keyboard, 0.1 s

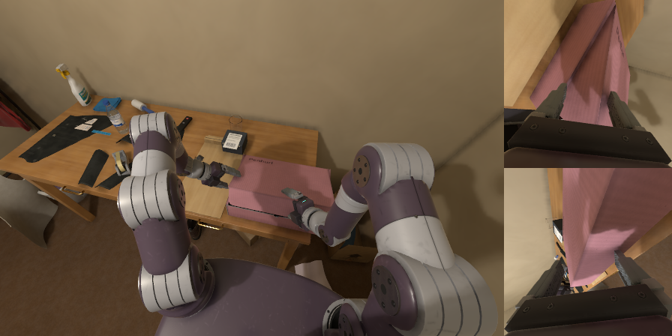R 137 670 365, -36 62 70, 27 79 -55, 94. L -87 716 504, 70 68 21, 65 -73 20, 76. Base. Head 14 52. Camera 876, 0 78 62, 100 0 0

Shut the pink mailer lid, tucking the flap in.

R> d1 f8 w4 L> f4 s2 x1
